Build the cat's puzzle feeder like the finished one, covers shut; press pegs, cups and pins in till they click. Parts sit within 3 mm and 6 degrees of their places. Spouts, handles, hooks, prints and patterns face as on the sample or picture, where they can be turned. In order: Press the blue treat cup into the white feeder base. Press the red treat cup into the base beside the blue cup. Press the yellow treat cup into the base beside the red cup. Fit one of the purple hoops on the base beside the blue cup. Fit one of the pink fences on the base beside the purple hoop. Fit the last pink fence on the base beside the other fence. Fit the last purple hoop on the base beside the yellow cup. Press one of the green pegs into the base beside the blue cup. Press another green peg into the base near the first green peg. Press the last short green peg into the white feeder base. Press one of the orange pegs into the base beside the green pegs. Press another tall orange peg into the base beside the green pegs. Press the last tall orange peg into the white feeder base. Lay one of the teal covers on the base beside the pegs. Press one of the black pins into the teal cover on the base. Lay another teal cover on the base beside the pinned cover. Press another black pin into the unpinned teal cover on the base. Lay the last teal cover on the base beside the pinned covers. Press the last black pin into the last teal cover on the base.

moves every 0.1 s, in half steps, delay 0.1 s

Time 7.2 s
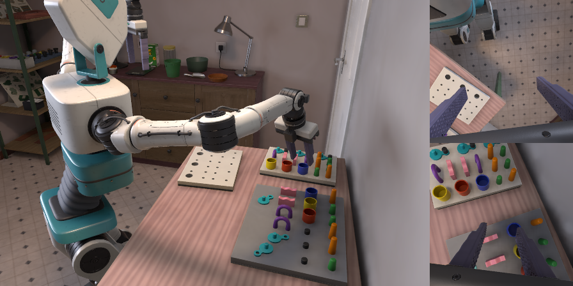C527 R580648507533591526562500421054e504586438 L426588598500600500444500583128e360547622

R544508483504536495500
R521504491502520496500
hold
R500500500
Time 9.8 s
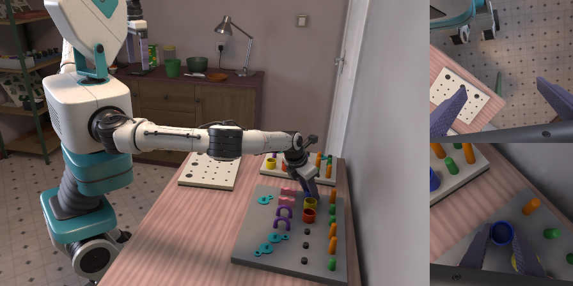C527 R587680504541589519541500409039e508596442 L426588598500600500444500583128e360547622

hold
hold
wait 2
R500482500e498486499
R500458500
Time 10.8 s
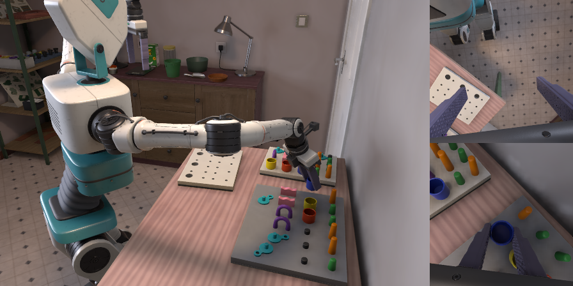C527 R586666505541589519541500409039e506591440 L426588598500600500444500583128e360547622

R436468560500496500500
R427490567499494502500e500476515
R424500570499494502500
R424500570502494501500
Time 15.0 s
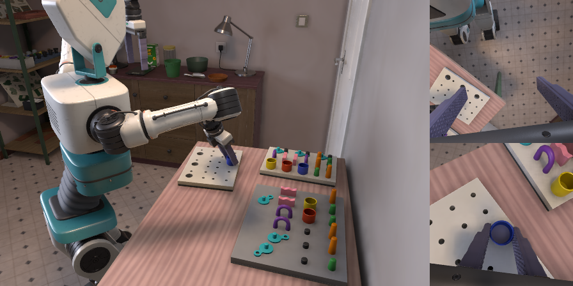C527 R520680566538589526556500417039e509587483 L425588597500600500444500583128e360547622

R500496500
hold
hold
R500494500500500500500
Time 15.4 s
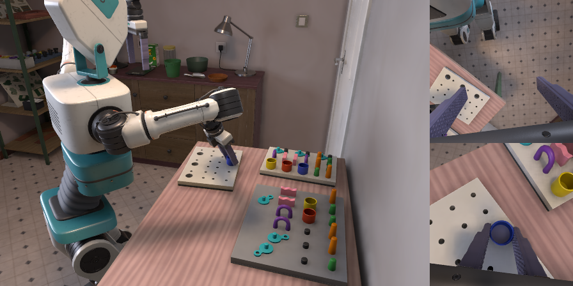C527 R520680566538589526557500418039e509587483 L426588598500600500444500583128e360547622

hold
hold
R500494500500500500511
hold
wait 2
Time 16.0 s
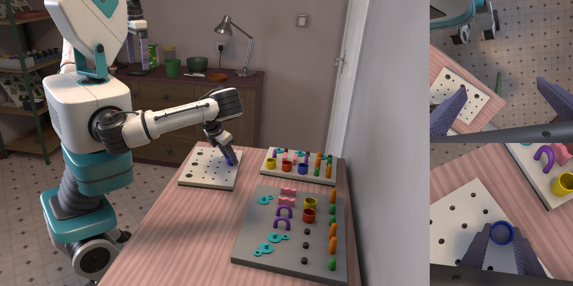C527 R520680566538589526557500418042e509586483 L426588598500600500444500583128e360547622

R497502497499500502500
hold
R498500499
R500480500
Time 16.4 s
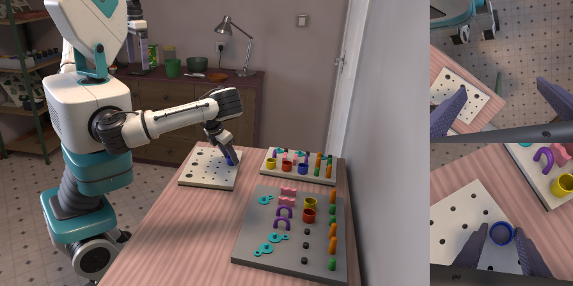C527 R520679566538589526557500418050e509586482 L426588598500600500444500583128e360547622

R501458498
R509434484e494462472
R520424467500502500500e494458452
R538448440500504500500e497474428
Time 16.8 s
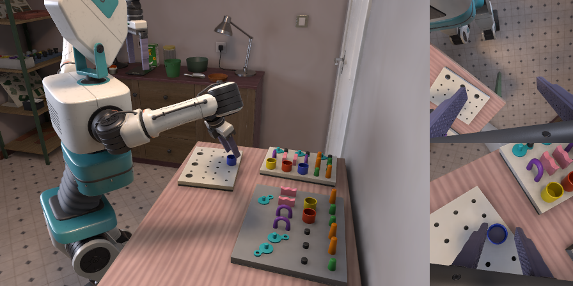C527 R522666562538589526556500417050e508579475 L426588598500600500444500583128e360547622

R551482417499504502504
R560500408499506502500
R560504406500506500500
R558506405498506499500e488514409
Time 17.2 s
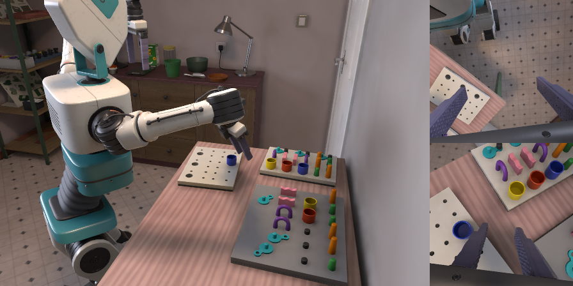C527 R533663545538589525553501415050e508579460 L426588598500600500444500583128e360547622

R558506407
R560504408498504499500e481536414
R560504406500506500500
R560506406500506500500
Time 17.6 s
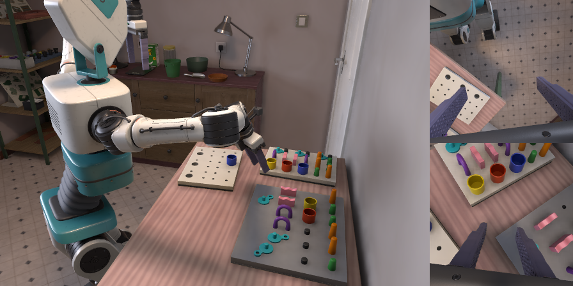C527 R547665522539589523550500413054e503587435 L426588598500600500444500583128e360547622

R560506408498506499500
R560504408498506499500
R558504405500506500500
R558504405500506500500
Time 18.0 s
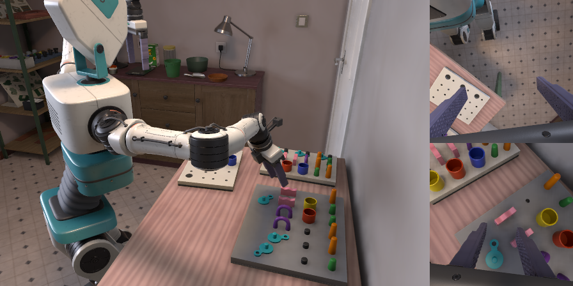C527 R559665504540589521547500412054e498592425 L426588598500600500444500583128e360547622

R560504408498506499500
R559504410498506499500
R555504412500506500500
R544504429
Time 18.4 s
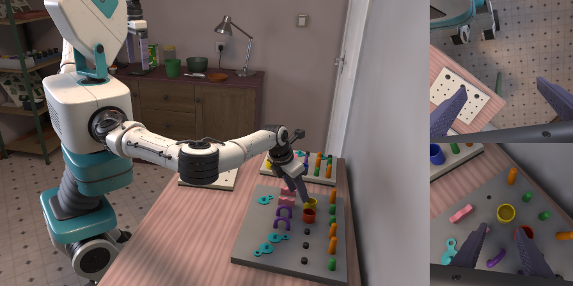C527 R573667481540589520543500410054e492597416 L426588598500600500444500583128e360547622

R531502452499502497500
R516500476499502497500
hold
hold
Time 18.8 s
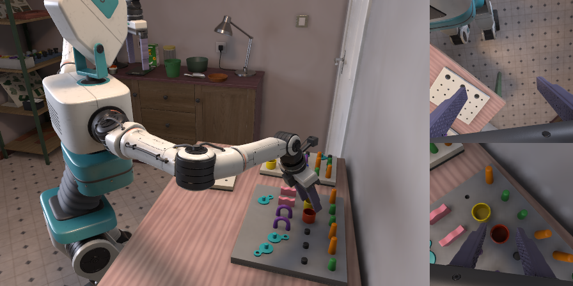C527 R578667474541589519542500409054e491598415 L426588598500600500444500583128e360547622

hold
R500518500
R501536503
R501546503
R499548502
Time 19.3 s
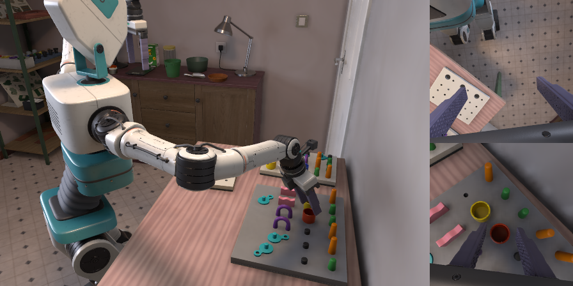C527 R578672474541589519541500409054e492599416 L426588598500600500444500583128e360547622

R500540500
R500528500
R500514500
hold
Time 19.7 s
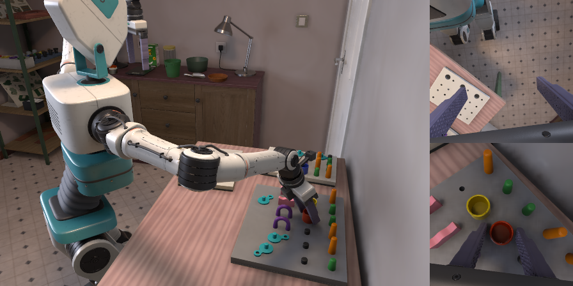C527 R578679475541589519542500409054e493600417 L426588598500600500444500583128e360547622

hold
R498500499500500500460
R500500500500500500460
R500500500500500500460
hold
R500500500500500500460
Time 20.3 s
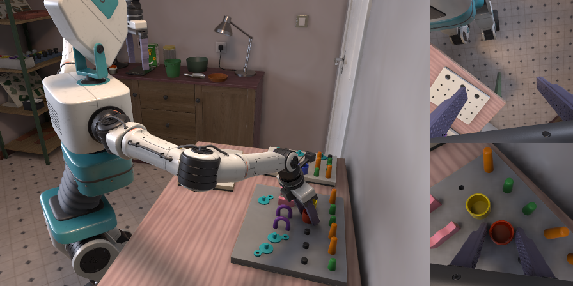C527 R578680475542589519542500409042e493600417 L426588598500600500444500583128e360547622

R500500500500500500490
R500500500500500500490
R500500500500500500490
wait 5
R500480500
R500454500
R498426504
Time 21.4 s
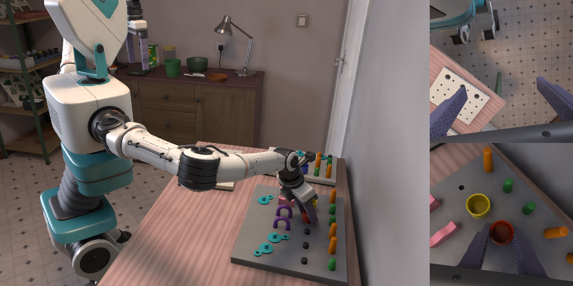C527 R578678474542589519542500409040e492600416 L426588598500600500444500583128e360547622

R492410510
R474422532499498502500e496482498
R452446558499496502500e501484503
R441474575500494500500e507486509
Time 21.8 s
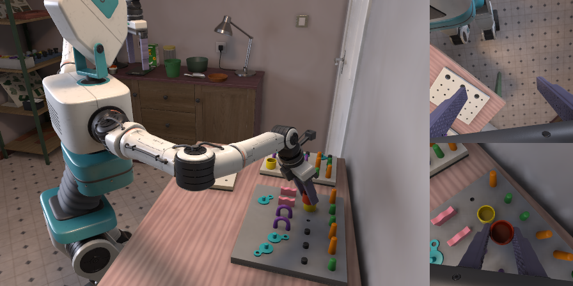C527 R573660480541589519542500409040e491596415 L426588598500600500444500583128e360547622

R434494583500494500500
R433500585500494500500
R431502584500494500500
R431500584502494501500
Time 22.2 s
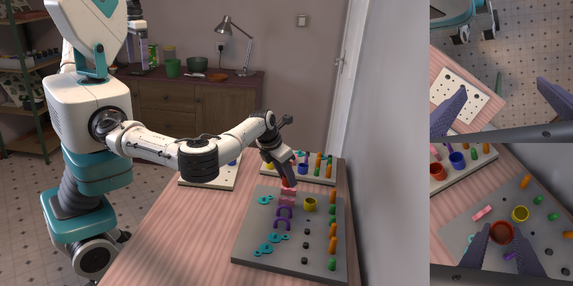C527 R561658495541589520546499411040e493594418 L426588598500600500444500583128e360547622

R431500584501494503500e526476541
R433500585499494502500e530472549
R432500587500494500500e531476556
R430502586502494501500e530474564
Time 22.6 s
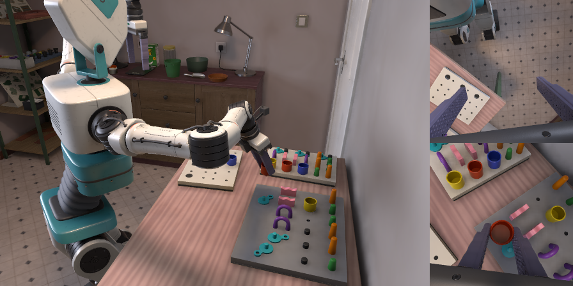C527 R546658514540589522549499413040e499590427 L426588598500600500444500583128e360547622

R431500584502494501500e528472570
R431500584502494501500e525474575
R431502584499494502500
R434508583499494502500
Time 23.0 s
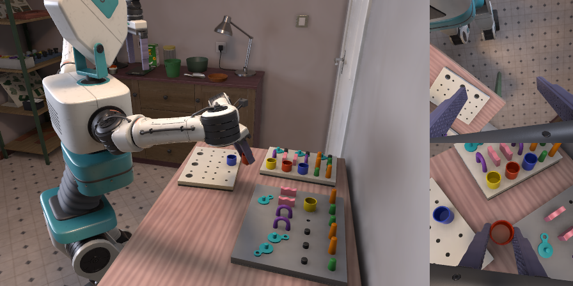C527 R530658533539589524553500415040e506584443 L426588598500600500444500583128e360547622

R438520576502494501500
R457550552
R478574528e511526541
R494570510502498501500
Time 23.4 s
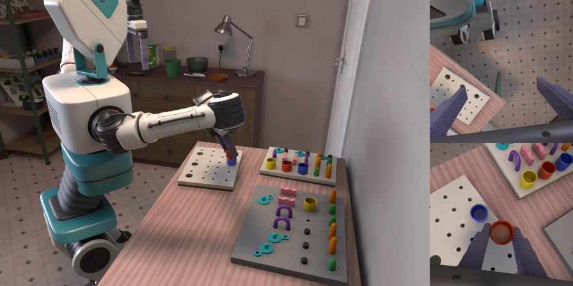C527 R517664549538589525556499417040e510584461 L426588598500600500444500583128e360547622

R499548502500498500500
R500522500
R500506500
hold
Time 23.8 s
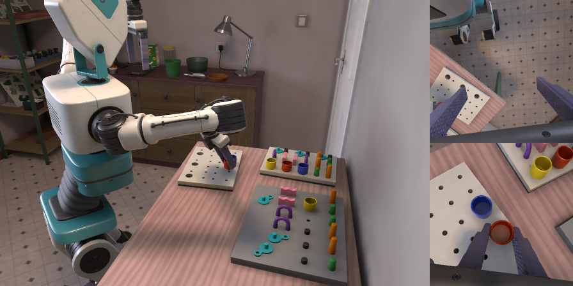C527 R516675550537589526557500418040e511588465 L426588598500600500444500583128e360547622

hold
R501508498
R500516500
R502520501
R502518501
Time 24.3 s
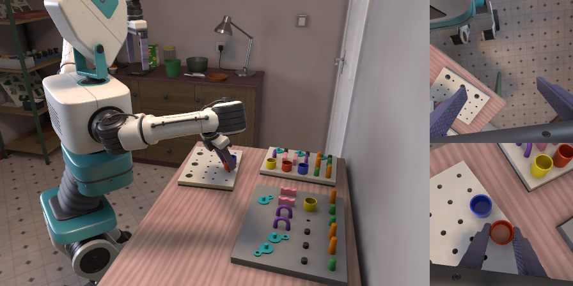C527 R516677550537589526557500418040e511590466 L426588598500600500444500583128e360547622

R500510500
hold
hold
hold
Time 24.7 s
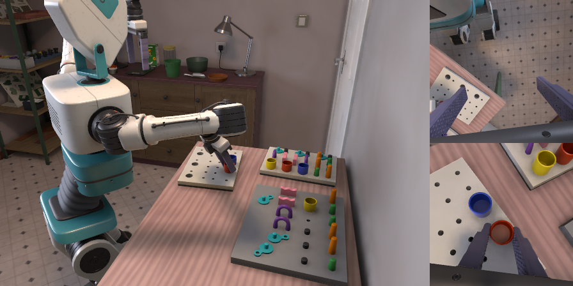C527 R517679550537589526557500418040e511591466 L426588598500600500444500583128e360547622

R500516496499500502500
R499530493496500505500
R496542488493500506500
R495554485493502508500e503516510
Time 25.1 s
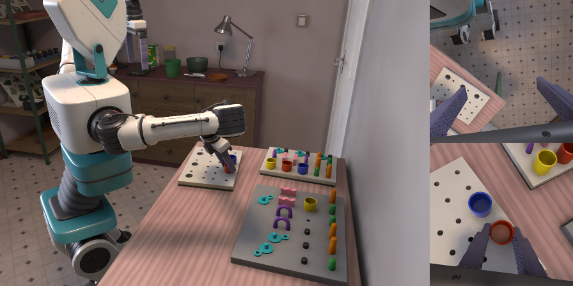C527 R517680550538589526557500418040e512592466 L426588598500600500444500583128e360547622

R495558485492502510500
R497552486
R497528490496500505500
R499502497499500502500
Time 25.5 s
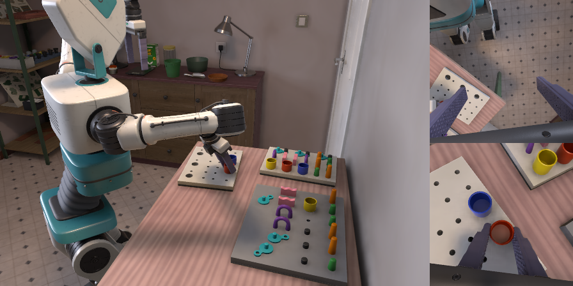C527 R517680550538589526557500418040e511591466 L426589598500600500444500583128e360547622

R500498500
R500496500500500500500
hold
hold
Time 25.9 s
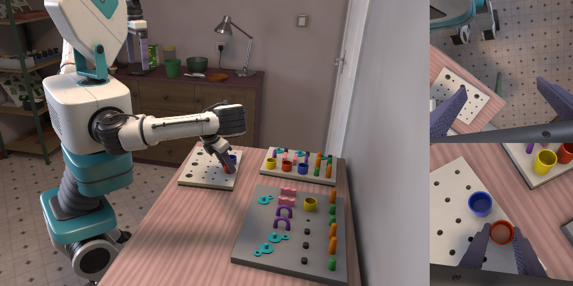C527 R517680550538589526557500418040e511591466 L426588598500600500444500583128e360547622

R501496498500500500511
hold
hold
hold
R498500499
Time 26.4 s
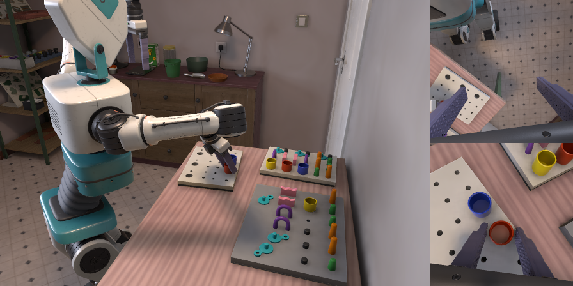C527 R517679550538589526557500418051e511591466 L426588598500600500444500583128e360547622

hold
R500498500
R500480500
R501460498e496472490
R508438490
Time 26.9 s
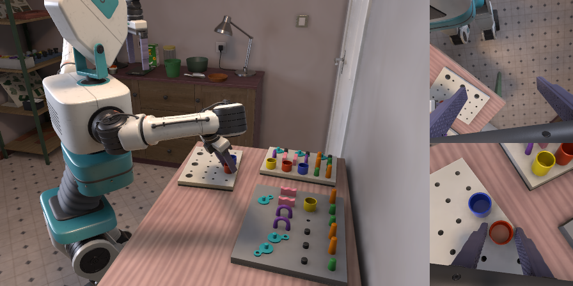C527 R517678550538589526557500418051e511590465 L426588598500600500444500583128e360547622

R521424481500502500500
R545446460500504500500
R566478440499506502503
R576496430499506502500e485510425
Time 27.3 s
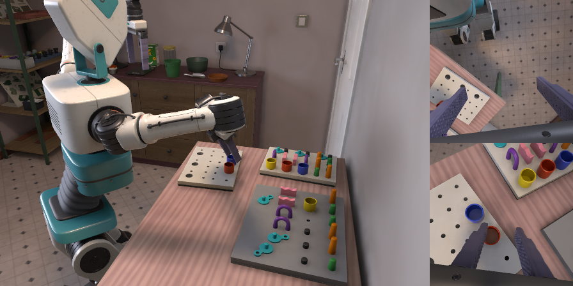C527 R522664545538589525556500417051e509584456 L426588598500600500444500583128e360547622

R579502429500506500500e482510428
R576504430501506498500e482518439
R577506428498506499500e482516445
R577506428498506499500
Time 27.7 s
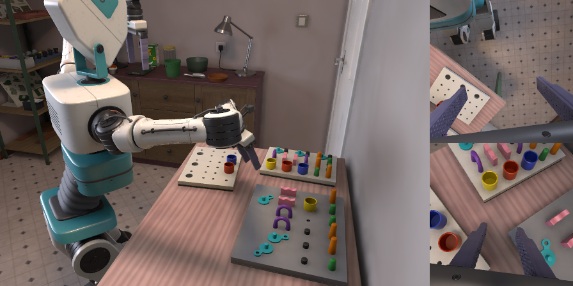C527 R541664527539589524552500414054e504588437 L426588598500600500444500583128e360547622

R578504431500506500500
R576506430500506500500
R577506428499508497500
R576506430
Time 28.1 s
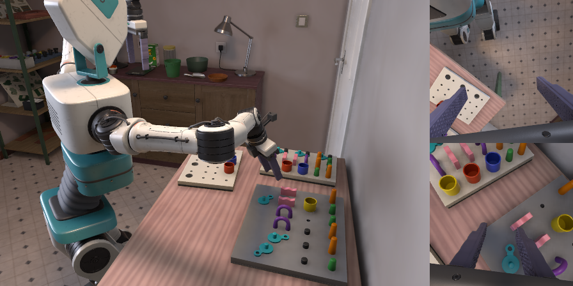C527 R556665514539589522548500412054e502591430 L426588598500600500444500583128e360547622

R578504431500506500500e490502483
R576502430500508500500
R572502435
R556504447500504500500
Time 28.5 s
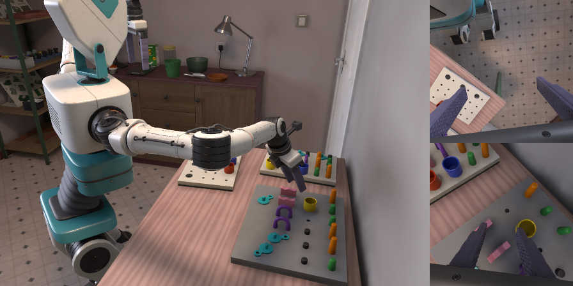C527 R575666496540589520543500410054e500593427 L426588598500600500444500583128e360547622

R539502464501504498500
R518502483
R506500496
hold
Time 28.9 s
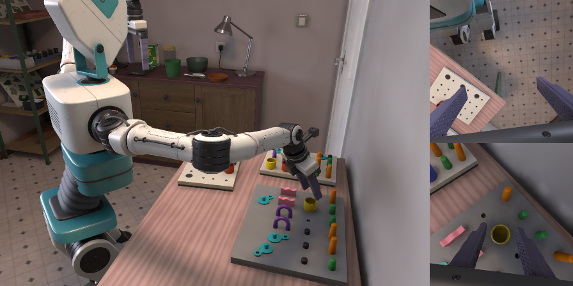C527 R582667489541589519542501409054e500594426 L426588598500600500444500583128e360547622

hold
R499518502
R500536500
R500548500
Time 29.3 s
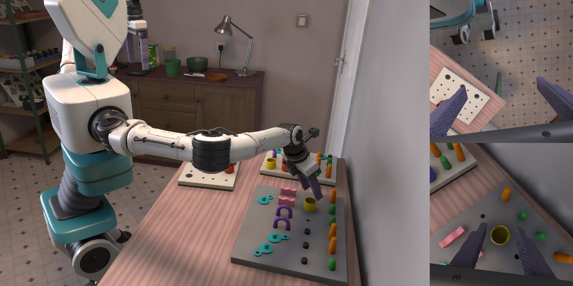C527 R582669490541589519542500409054e500595427 L426588598500600500444500583128e360547622

R500548500
R498540499
R500528500
R500514500
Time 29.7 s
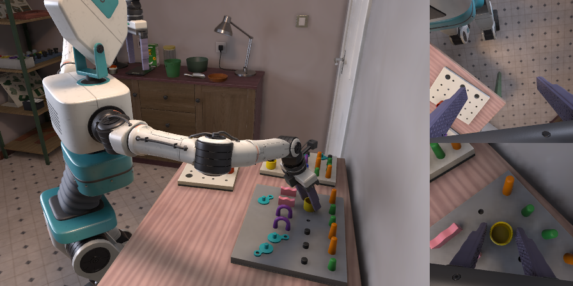C527 R582679490541589519542500409054e501598428 L426588598500600500444500583128e360547622

hold
hold
R500498500500500500460
R500500500500500500460
R500500500500500500460
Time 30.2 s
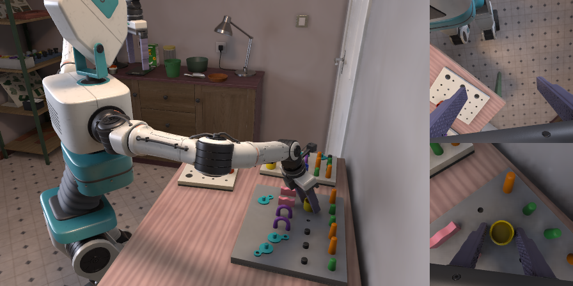C527 R582680489541589519542500409054e501598428 L426588598500600500444500583128e360547622

hold
R500500500500500500460
R500500500500500500490
R500500500500500500490
R500500500500500500490
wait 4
R500480500
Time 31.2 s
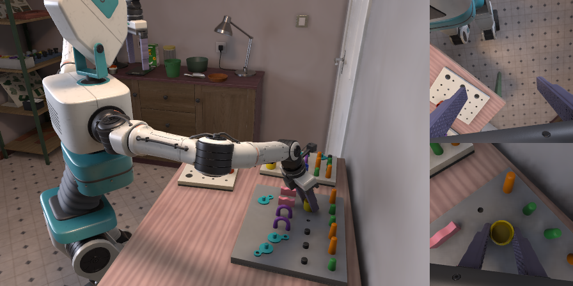C527 R582680489541589519542500409040e501598428 L426588598500600500444500583128e360547622

R499456502
R499428502e492474493
R493410506
R467420521
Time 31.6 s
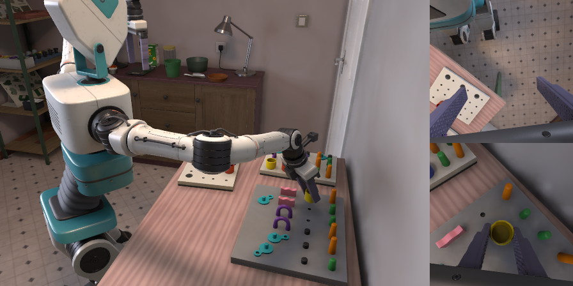C527 R582668490542589519542500409040e500595427 L426588598500600500444500583128e360547622

R438446540
R421474550
R414492556
R414500558
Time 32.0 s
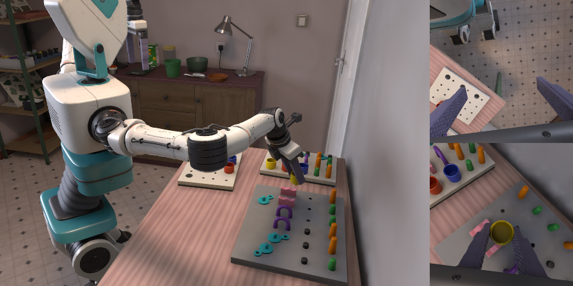C527 R566658500542589519542500409040e498592424 L426588598500600500444500583128e360547622

R411502559
R409502558499500502500e511482522
R411500559e515480528
R411500559e518480535
